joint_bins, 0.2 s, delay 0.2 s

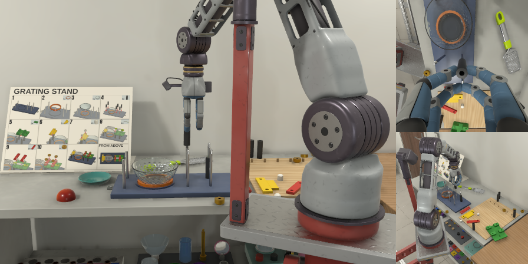R joints -59 23 107 0 50 33, 541 440 1018, 0 0 -100, 90 44 0, 12, tips 18 -14 145, 18 14 145, -18 5 142, -18 -5 142. Torso joints 428. Base. Camera -582 -46 1281, 90 38 -22, 39 -92 0

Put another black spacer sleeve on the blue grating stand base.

128 131 130 128 123 128 0 128 128 128 128 128 128 128 128 128 128 128 128 128 128 128 128
